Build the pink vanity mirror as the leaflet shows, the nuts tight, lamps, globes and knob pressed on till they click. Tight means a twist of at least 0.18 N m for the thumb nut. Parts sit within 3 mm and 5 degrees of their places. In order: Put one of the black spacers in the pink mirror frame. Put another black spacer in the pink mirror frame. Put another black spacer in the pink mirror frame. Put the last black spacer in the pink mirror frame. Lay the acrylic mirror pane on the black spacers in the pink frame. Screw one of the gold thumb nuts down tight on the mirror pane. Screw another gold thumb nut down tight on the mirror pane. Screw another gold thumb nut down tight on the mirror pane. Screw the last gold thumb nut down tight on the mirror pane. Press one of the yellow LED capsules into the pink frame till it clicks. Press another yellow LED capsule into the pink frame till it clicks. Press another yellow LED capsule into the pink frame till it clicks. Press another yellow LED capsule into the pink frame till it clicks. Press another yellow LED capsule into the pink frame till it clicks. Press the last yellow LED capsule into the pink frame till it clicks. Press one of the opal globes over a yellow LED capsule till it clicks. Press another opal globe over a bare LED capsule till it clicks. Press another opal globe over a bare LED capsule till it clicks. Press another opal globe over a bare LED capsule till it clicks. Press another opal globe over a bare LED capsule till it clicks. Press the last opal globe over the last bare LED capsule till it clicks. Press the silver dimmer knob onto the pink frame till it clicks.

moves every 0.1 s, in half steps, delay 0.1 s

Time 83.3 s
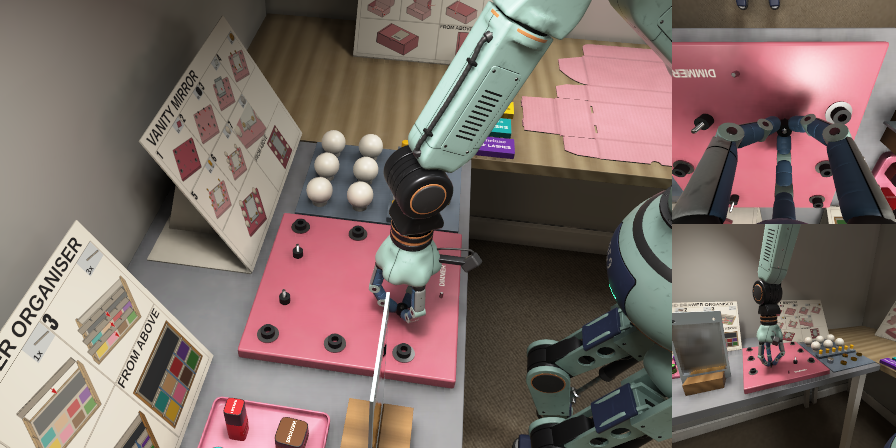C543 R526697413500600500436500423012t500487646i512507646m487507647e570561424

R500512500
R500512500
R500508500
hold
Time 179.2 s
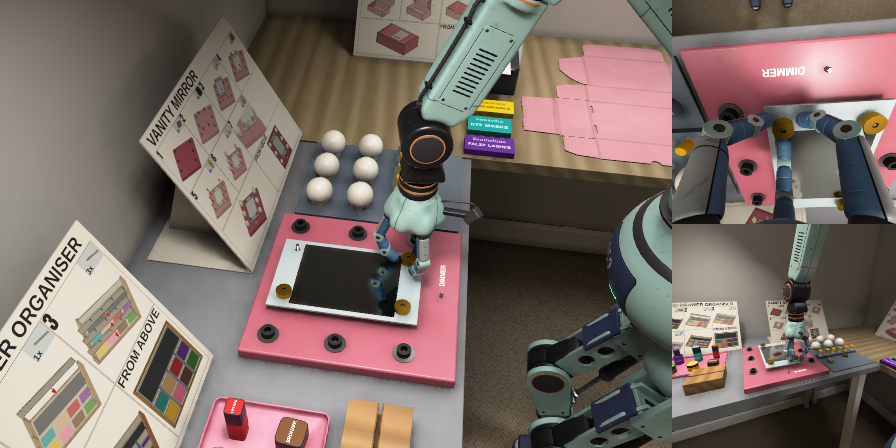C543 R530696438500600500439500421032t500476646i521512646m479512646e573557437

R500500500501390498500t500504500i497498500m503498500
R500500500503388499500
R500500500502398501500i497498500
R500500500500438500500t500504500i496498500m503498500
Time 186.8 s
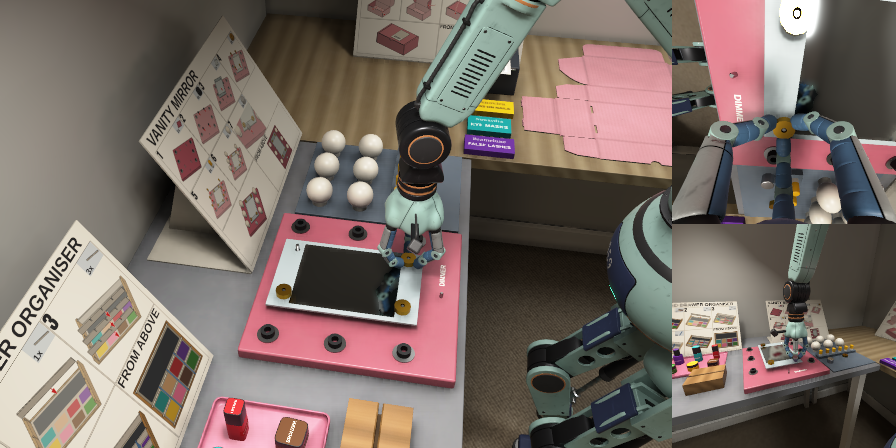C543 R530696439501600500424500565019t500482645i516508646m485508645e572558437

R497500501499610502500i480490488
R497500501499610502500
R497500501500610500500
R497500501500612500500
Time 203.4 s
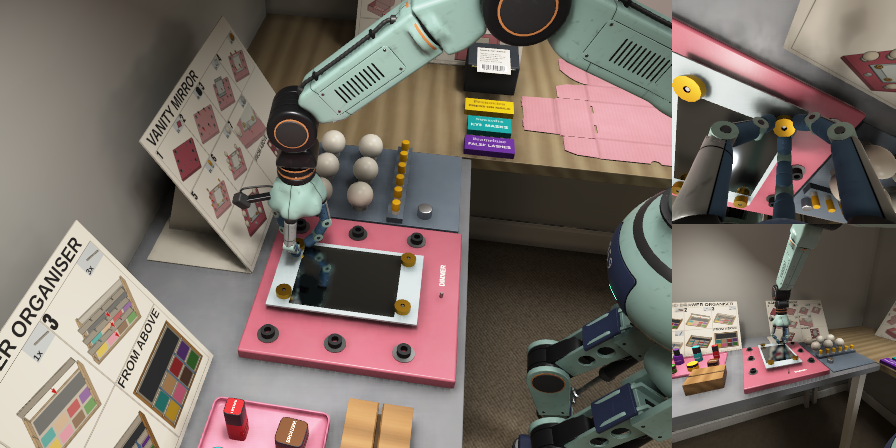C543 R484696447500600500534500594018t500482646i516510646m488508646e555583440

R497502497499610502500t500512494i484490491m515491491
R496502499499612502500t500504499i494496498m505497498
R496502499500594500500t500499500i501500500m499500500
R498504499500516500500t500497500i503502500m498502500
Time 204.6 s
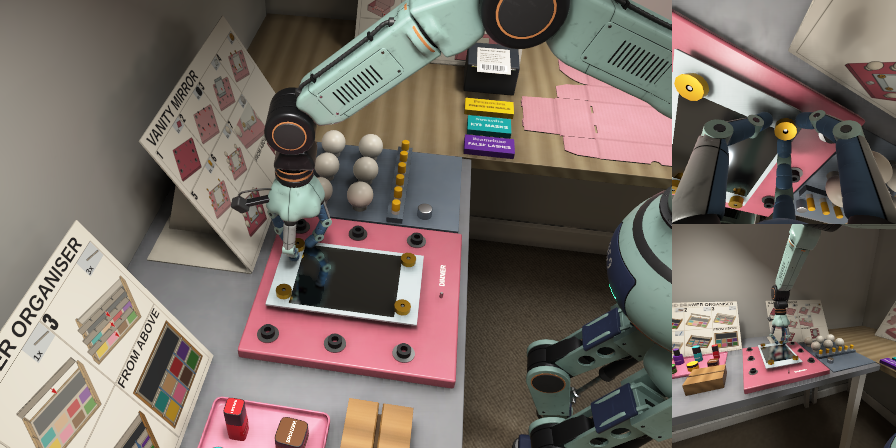C543 R483696446500600500509500600029t500476646i520512646m483510646e554583440

R499500502501392498500
R500500500501390498500t500501499
R500500500500388500500t500501500
R500500500500390500500t500500501i501500500m498501500
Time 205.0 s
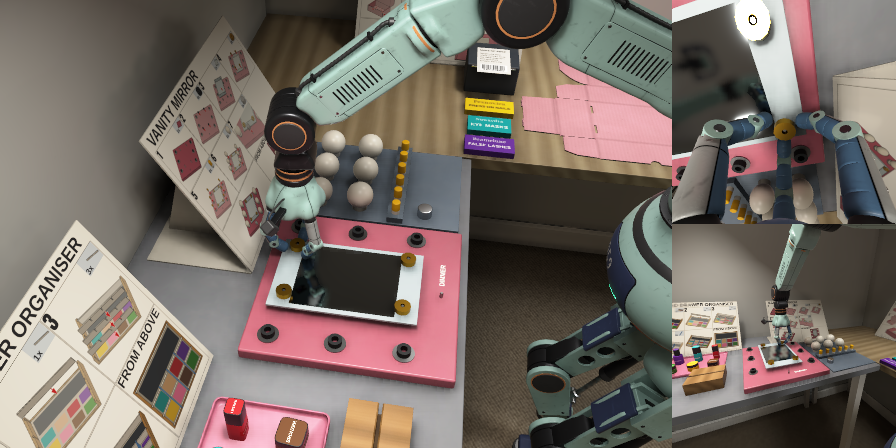C543 R483696446500600501432500573029t500476646i520513646m482510646e554584440

R499500502501390498500t500500501m498502500
R498500499501390498500
R500500500501390498500m499501500
R500500500501390498500t500499499
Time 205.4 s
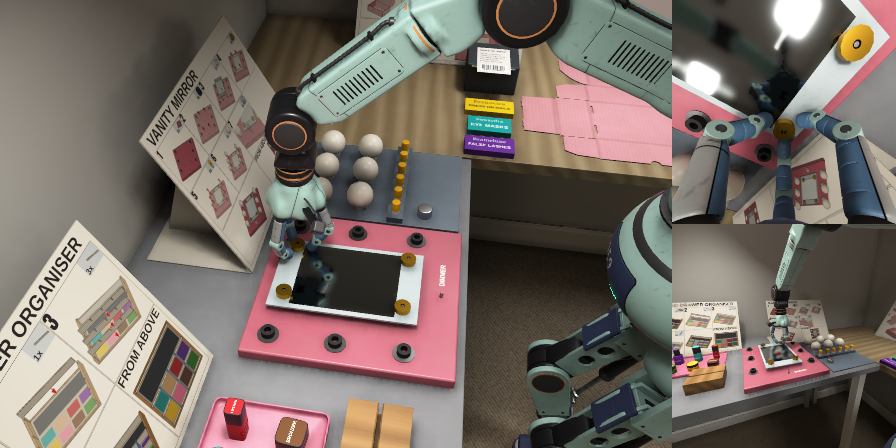C543 R483696446500600500400500499031t500477647i520513646m480512646e554583440

R500500500501390498500
R500500500500390500500t500499500m499500500
R499500502500388500500
R499500502501388498500
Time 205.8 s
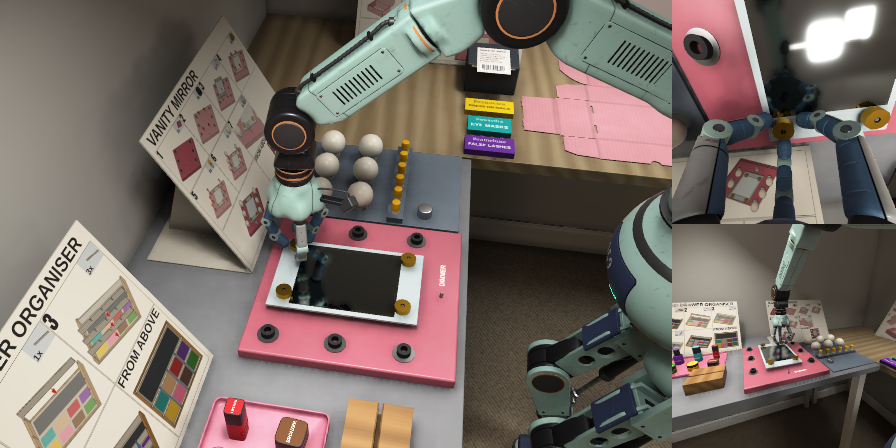C543 R483696446500600500433500425032t500476646i521513646m480512646e554583440

R500500500501388498500t500504500i497497500m504498500
R500500500501388498500t500505500m504498500
R500500500500398500500t500505500i497498500
R500500500500436500500t500505500i496498500m504498500
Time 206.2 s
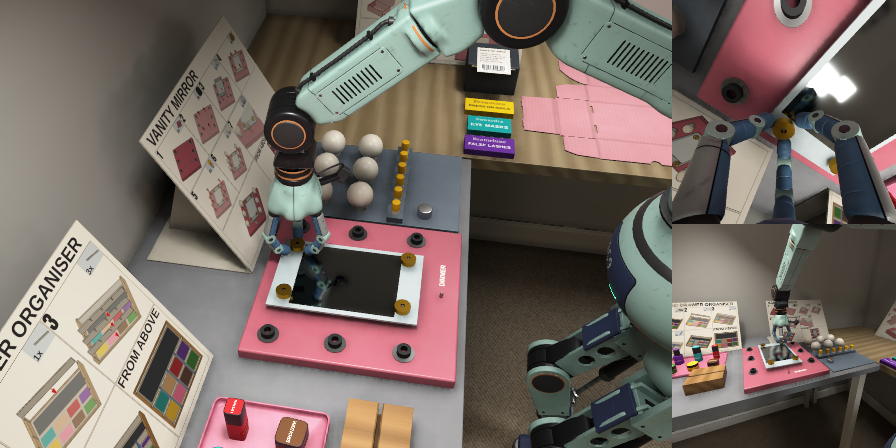C543 R483696447500600500511500401027t500479646i519511646m482511646e554584440

Rt500505500i496498500m504498500
Rt500499500m500499500
R500502500500500500500t500504498i496497498m505497497
Rt500511495i488493493m513492493
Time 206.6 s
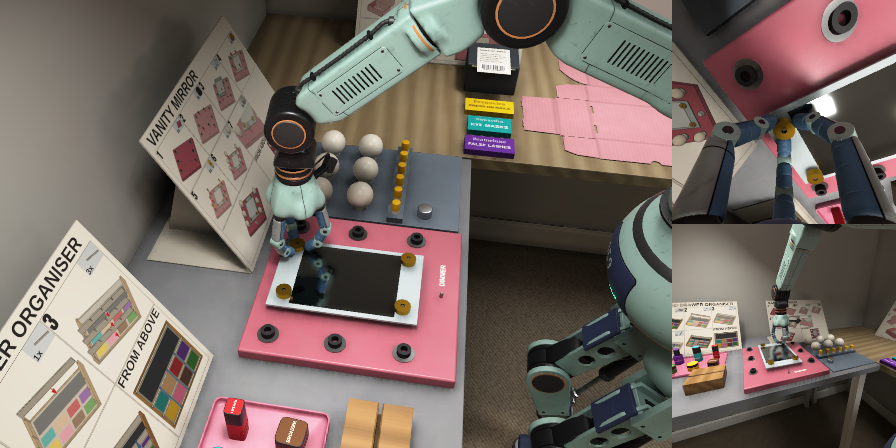C543 R483696447500600500539500408022t500482647i517510647m483510647e554584440

R498500499500508500500t500516492i483490489m519489489
R498500499500546500500i483490490
R500500500500588500500
R500500500499608502500t500515492i482489489m517488489
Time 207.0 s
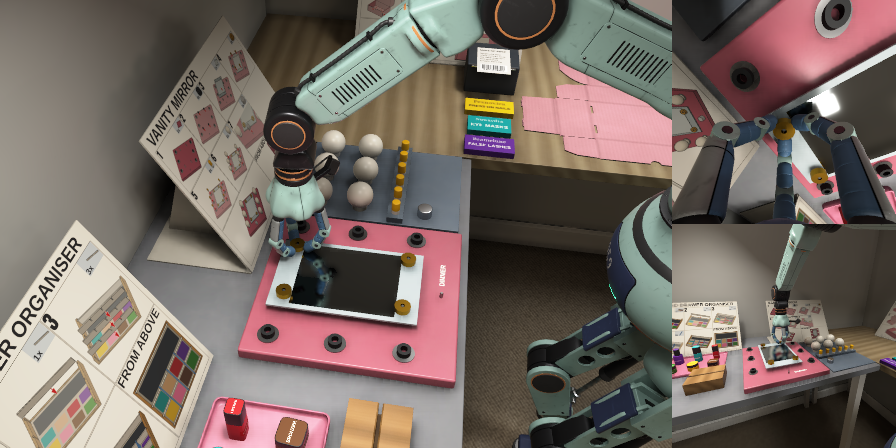C543 R483696447500600500526500403019t500483646i515509646m486510646e554584440

R500500500499608502500t500516492i481489488m518487488
R500498500500608500500
R500498500500612500500
R501500498499610502500
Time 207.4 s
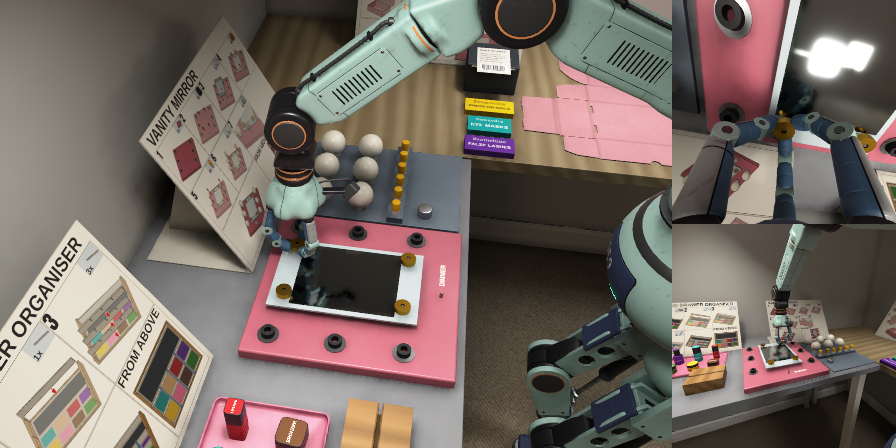C543 R483696447500600500446500416019t500483646i515509646m486510646e554584440

R501498498499612502500
R500498500500610500500
R500500500500612500500
R501500498499610502500
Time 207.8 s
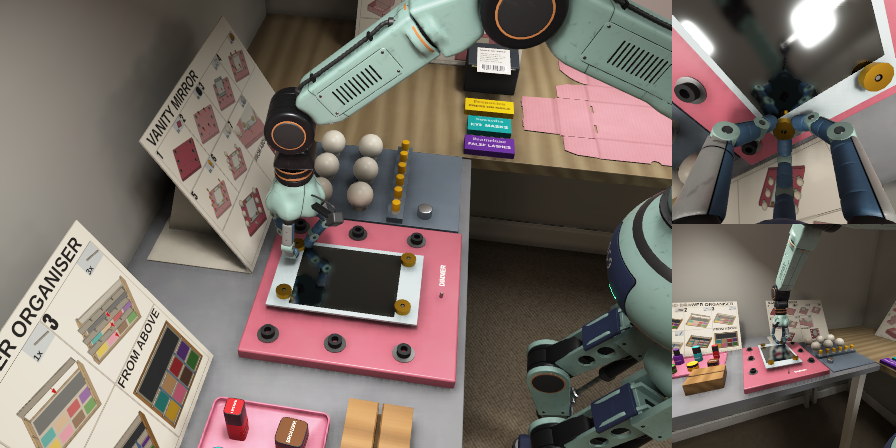C543 R483696447500600500401500483019t500483646i515509646m485510646e554584440

R499500497499612502500
R498500499499610502500
R498500499499612502500m518486488
R498500499501612503500
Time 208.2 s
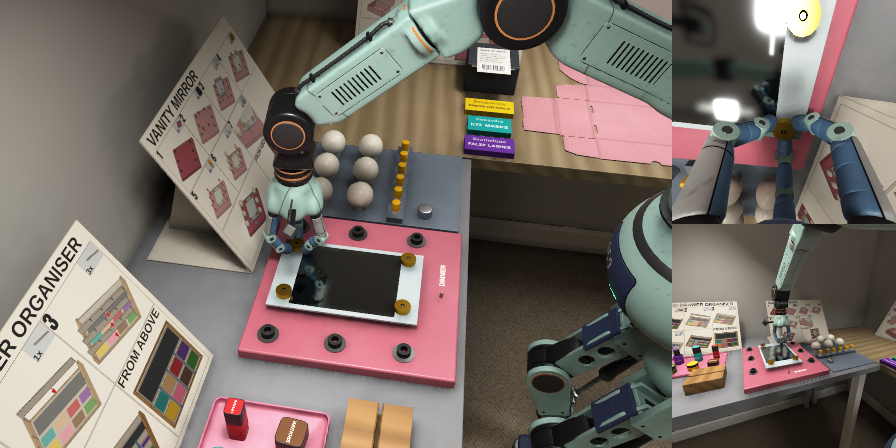C543 R483696447500600500421500561019t500483646i515509646m485510646e554584440

R498500499501612503500
R498500499499612502500
R498500499499610502500
R498500499502608501500
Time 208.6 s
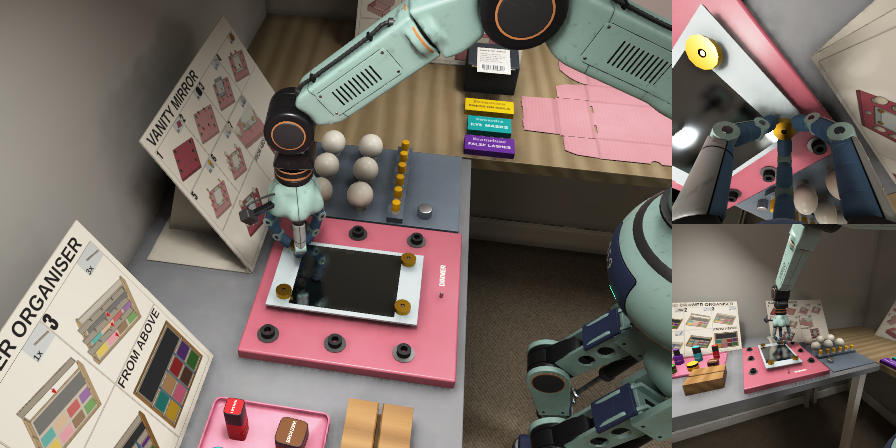C543 R483696447500600500493500600019t500483646i515509646m485510646e554584440

R498500499502610501500
R498500499501610503500
R498500499499610502500t500512495i486490492m514489492
R498500499499612502500t500504499i495497498m505496498
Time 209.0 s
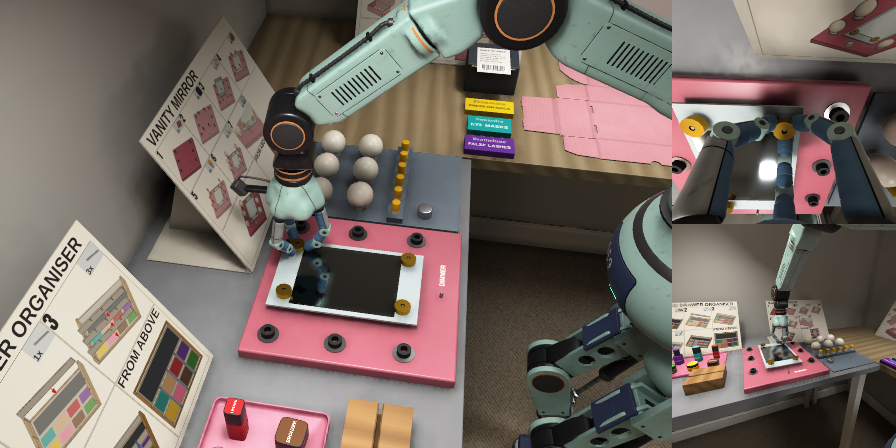C543 R483696447500600500569500573019t500483646i515510646m485510646e554584440

R497500501502596501500t500499500i501501500m499500500
R497500501502516501500t500497500i502502500m497501500
R500500500500436500500t500495499i503502499m496501499
R500500500501398498500m497501500
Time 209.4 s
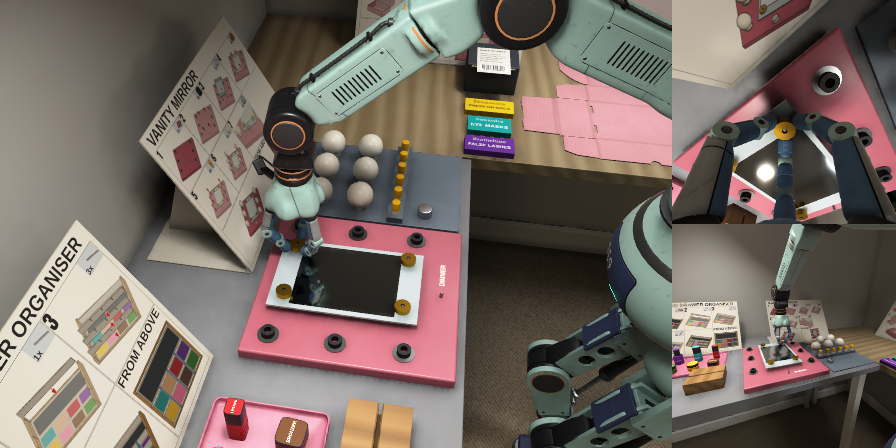C543 R483696447500600500596500527023t500482646i517511646m484511646e554584440

R500500500501390498500
R500500500501390498500t500498501i501500501m498501501
R500500500500392500500i502500501
R500500500500392500500t500498501m498500500
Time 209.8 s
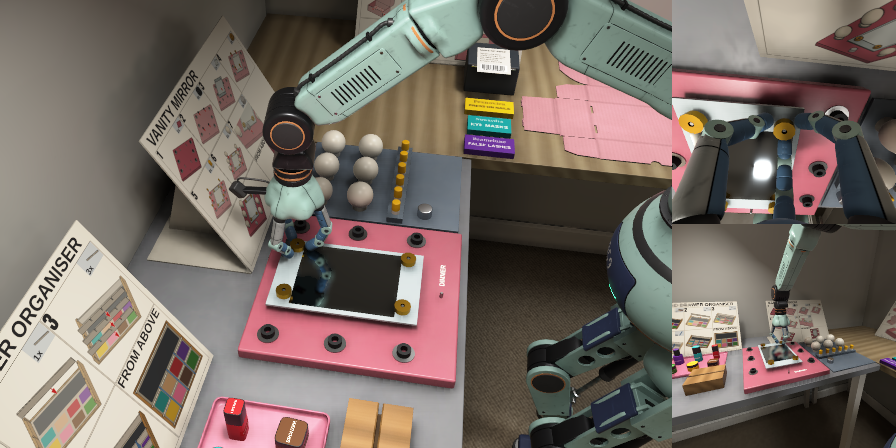C543 R483696447500600501547499588029t500477646i519512646m481512646e554584440

R500500500501388498500
R500500500501390498500i501501500m499500500
R500500500501390498500
R502500501500392500500
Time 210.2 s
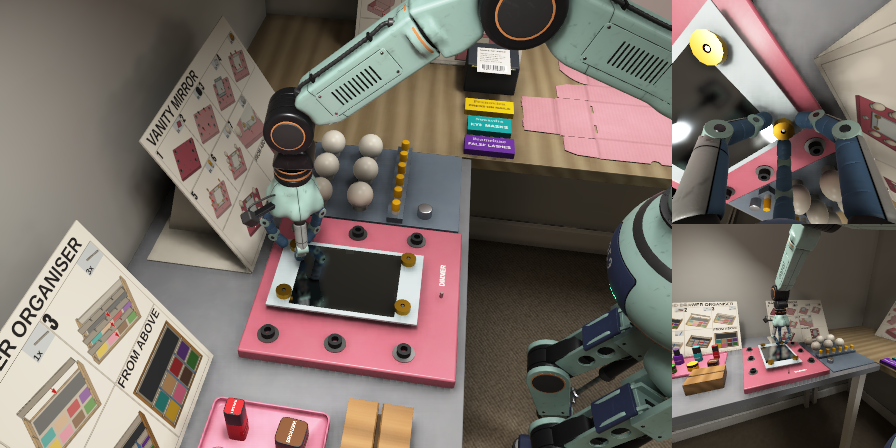C543 R483696447500600501466499594032t500476647i521512646m479512646e554584440

R500500500498390499500
R500500500501388498500
R500502500501392498500
R500500500501392498500
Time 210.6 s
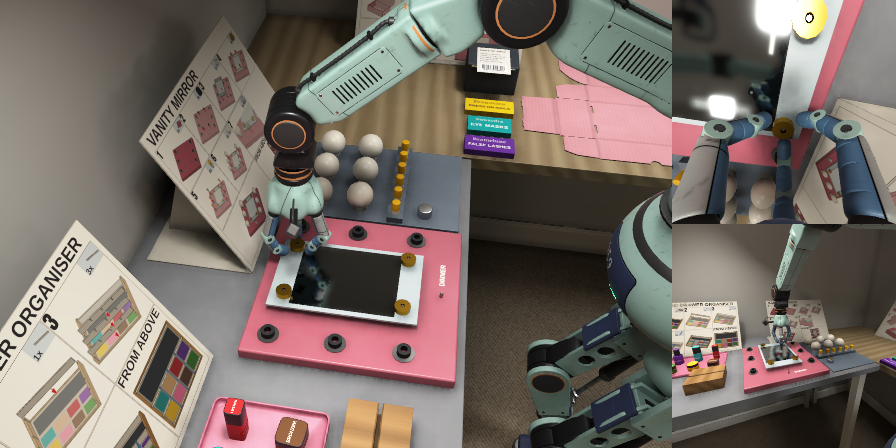C543 R483696447500600500408500538033t500476647i521512646m479512646e554584440

R500500500501388498500
R500500500501388498500
R500500500500388500500
R500500500500392500500
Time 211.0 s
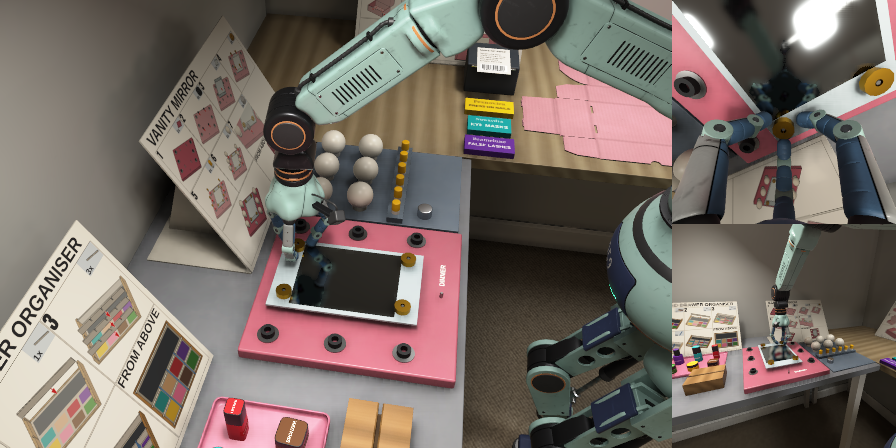C543 R483696447500600500409500458033t500476647i521512646m479512646e554584440

R500500500501390498500
R500500500501390498500
R500500500501390498500t500505500i496498500m504498500
R500500500500388500500
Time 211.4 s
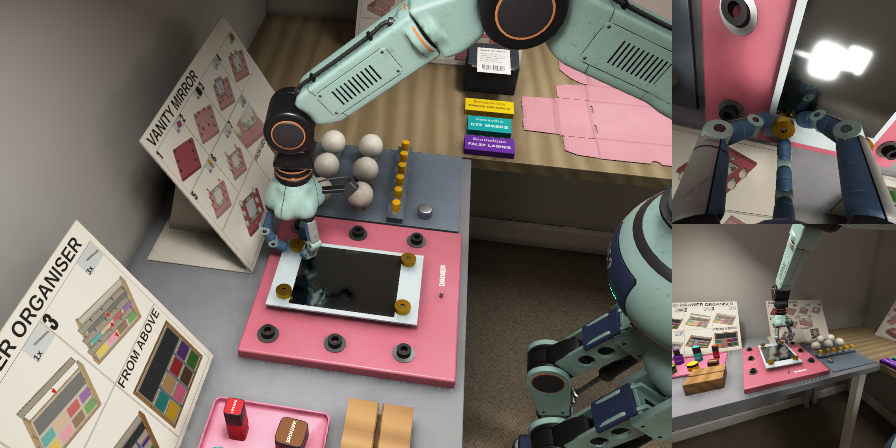C543 R483696447500600500469500405033t500476647i521512646m479512646e554584440

R500500500500396500500t500505500i496498500m504497500
R500500500500434500500t500505500i496497500m504497500
Rt500505500i496497500m504497500
Rt500500499i501500500m504498500
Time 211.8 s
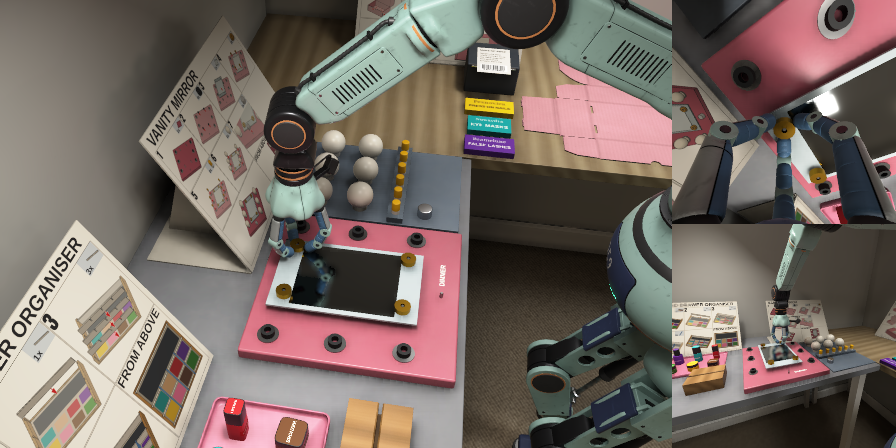C543 R483696447500600500538500407023t500481647i518511647m483510647e554584440

R500502500500500500500t500504498i495497498m505498498
Rt500511495i487492493m513493493
R500502500500508500500t500514494i484490491m515492491
R500500500500546500500
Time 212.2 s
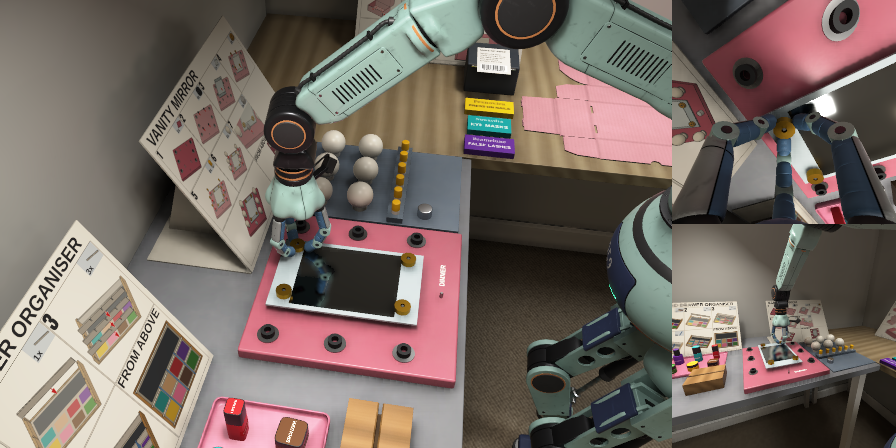C543 R483696447500600500538500408020t500482647i516510646m485509646e554584440

R500500500500588500500m514491492
R500500500500608500500t500513494i485490492m514490492
R502500501500608500500t500515493i482490490m515488490
R502500501499608502500t500517491i480489488m517487488
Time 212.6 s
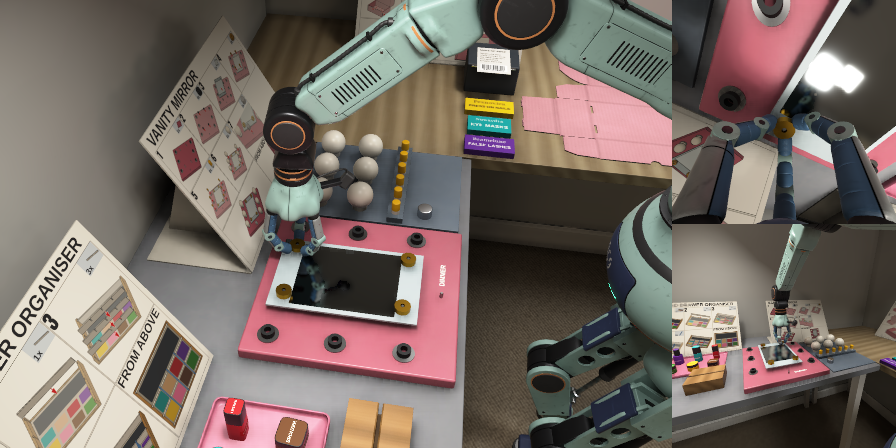C543 R483696447500600500475500403019t500483646i516509646m486509646e554584440

R502500501499610502500i479488487m518486487
R502500501500612500500
R501500498500610500500i480487488
R501500498499610502500
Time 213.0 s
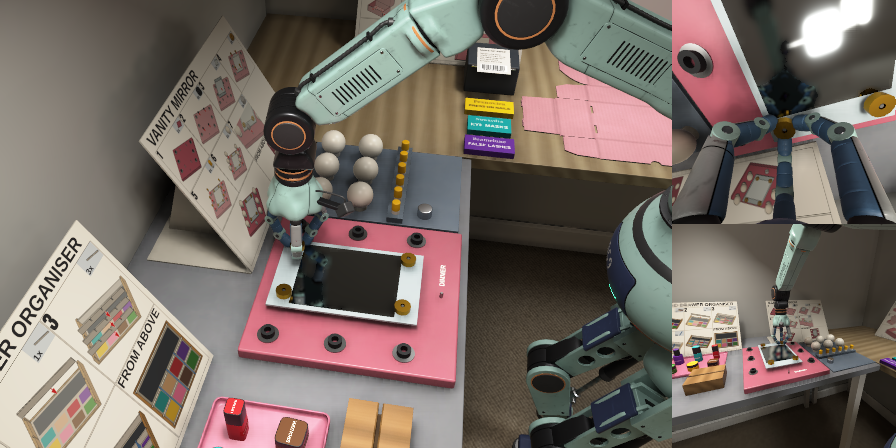C543 R483696447500600500411501454019t500483646i515510646m486509646e554584440

R501500498499610502500
R501500498499610502500
R501500498499612502500
R501500498499612502500
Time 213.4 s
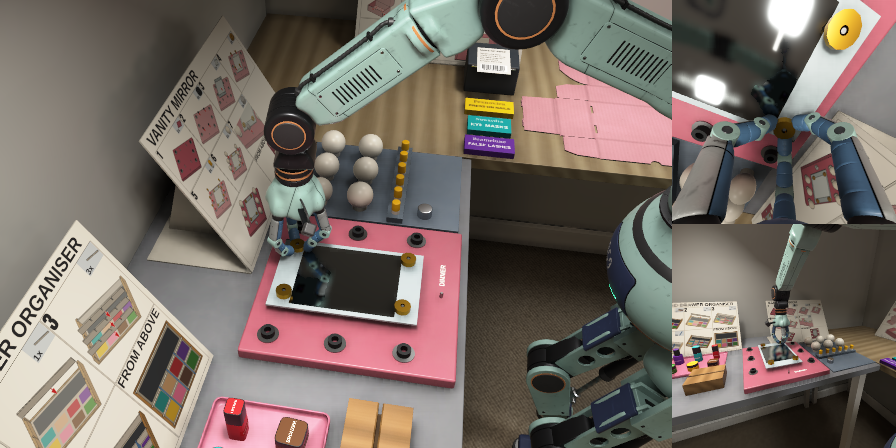C543 R483696447500600500406500535019t500483646i515510646m486509646e554584440

R501500498499608502500
R501500498499608502500
R501500498499610502500
R499500497500610500500
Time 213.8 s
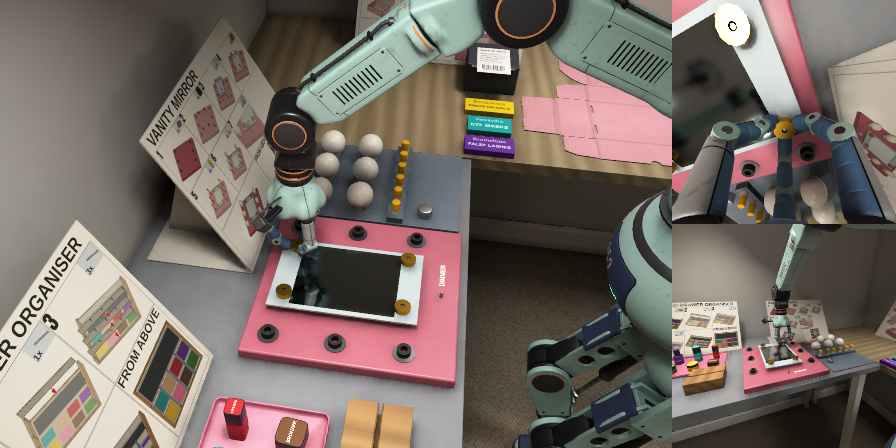C543 R483696447500600500462500593019t500483646i516510646m486509646e554584440

R499500497500610500500t500516492m517485487
R498500499501612503500
R498500499501612503500
R498500499500610500500
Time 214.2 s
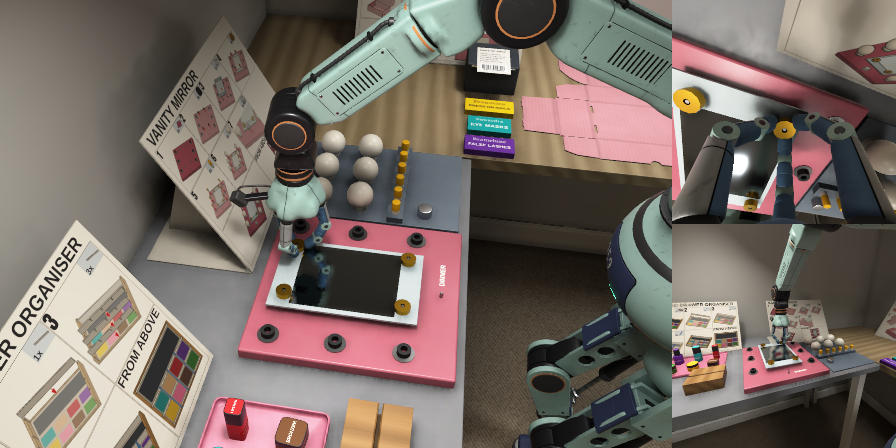C543 R483696447500600500544500590019t500483646i516510646m486509646e554584440

R498500499500610500500t500512494i484490491m514489491
R498500499500610500500t500504498i494497497m505496497
R498500499500594500500t500499500i501501500m499500500
R500500500502516501500t500497500i502502500m497501500
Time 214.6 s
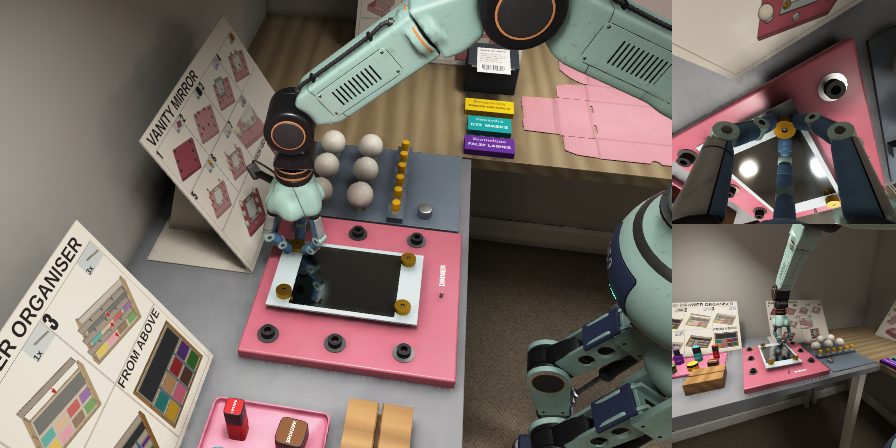C543 R483696446500600500595500530020t500482646i517510646m486510646e554584440

R500500500502436501500t500495500i504503500m496502500
R500500500500398500500
R500500500501390498500m497502500
R500500500501388498500i501500500
